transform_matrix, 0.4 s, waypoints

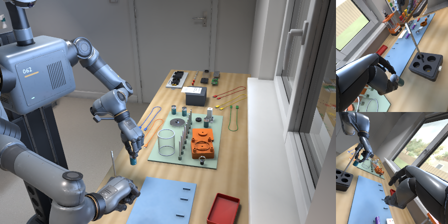R 694 -183 177, 4 49 -87, 8 86 50, 18, tips 17 23 123, 26 70 125, 6 44 75, -13 40 67. L 505 55 110, 3 -1 -100, -99 16 -3, 9, tips 16 -29 123, 25 -65 125, 6 -45 64, -13 -42 57. Base. Camera 1133 -595 797, -50 71 -49, 83 56 -3
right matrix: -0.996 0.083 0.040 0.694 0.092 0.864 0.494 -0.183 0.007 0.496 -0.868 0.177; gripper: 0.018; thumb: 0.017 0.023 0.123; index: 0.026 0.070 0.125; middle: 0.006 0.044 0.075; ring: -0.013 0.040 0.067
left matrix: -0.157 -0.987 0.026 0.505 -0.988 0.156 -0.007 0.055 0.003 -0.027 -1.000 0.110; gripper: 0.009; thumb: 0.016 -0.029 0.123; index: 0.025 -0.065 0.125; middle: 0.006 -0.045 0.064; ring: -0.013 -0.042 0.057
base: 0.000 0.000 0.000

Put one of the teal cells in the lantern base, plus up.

right matrix: -0.996 0.083 0.039 0.694 0.092 0.864 0.495 -0.183 0.007 0.496 -0.868 0.177; middle: 0.006 0.044 0.076
left matrix: -0.274 -0.961 0.032 0.530 -0.962 0.274 -0.019 -0.022 0.010 -0.036 -0.999 0.098; gripper: 0.000; thumb: 0.019 -0.040 0.120; index: 0.024 -0.054 0.122
